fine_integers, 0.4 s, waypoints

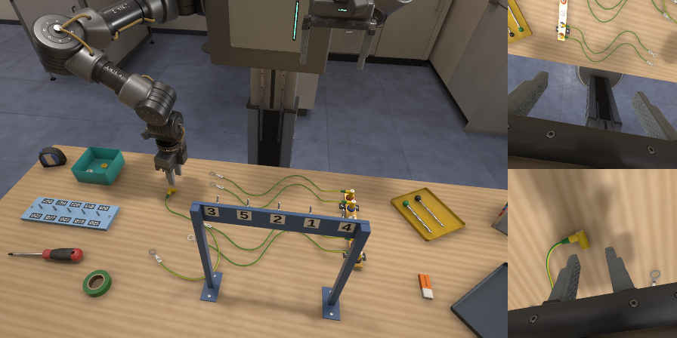R 396 -237 62, 0 -6 -100, -100 7 -1, 34. L 346 175 454, 0 0 -100, 0 -100 0, 110. Camera 987 129 736, -70 -13 -70, -19 98 0
39562,-23658,6224,21099,-22736,746,3415,34594,17495,45425,31400,27,4,11000

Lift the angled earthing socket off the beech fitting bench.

41427,-24646,5562,11647,-28626,221,3415,34594,17466,45428,31403,26,6,11000
